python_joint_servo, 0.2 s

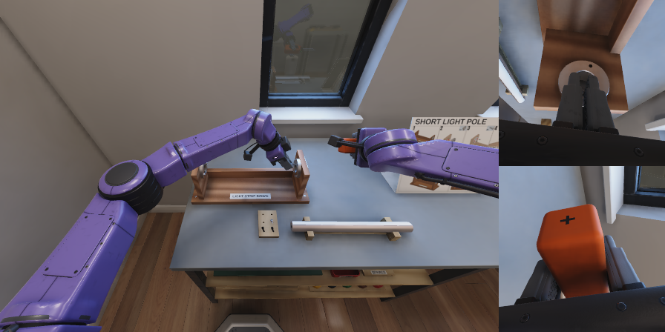R joints 163 57 24 127 -102 -70 -172, 559 -324 267, 79 -26 -55, 57 0 82, 46. L joints 92 4 91 60 87 73 120, 592 -137 154, 8 -55 -83, 100 1 10, 8. Torso joints 687. Base. Head 0 45. Camera 132 0 605, 71 0 -71, 0 -100 0
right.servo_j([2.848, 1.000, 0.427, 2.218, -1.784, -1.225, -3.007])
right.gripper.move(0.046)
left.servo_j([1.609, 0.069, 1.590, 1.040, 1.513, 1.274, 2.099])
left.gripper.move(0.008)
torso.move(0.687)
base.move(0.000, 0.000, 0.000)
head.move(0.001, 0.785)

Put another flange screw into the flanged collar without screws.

right.servo_j([2.850, 0.999, 0.428, 2.219, -1.782, -1.228, -3.007])
right.gripper.move(0.036)
left.servo_j([1.605, 0.059, 1.594, 1.033, 1.513, 1.265, 2.104])
left.gripper.move(0.000)
